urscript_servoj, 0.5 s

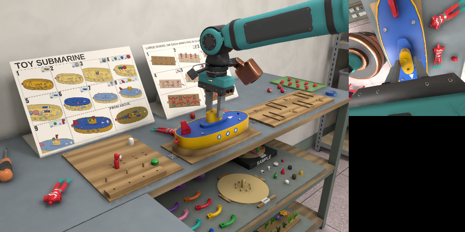R joints 10 1 105 0 74 98, 650 -101 96, 0 0 -100, 95 -31 0, 36. Base. Camera 255 755 460, 50 -78 -38, -84 -54 -1
servoj([0.1706, 0.0153, 1.8313, 0.0027, 1.2884, 1.7131])
rq_move(172)
set_base([0.000, 0.000, 0.0000])

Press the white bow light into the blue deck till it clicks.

servoj([0.0927, 0.0783, 1.6774, 0.0022, 1.3803, 1.7912])
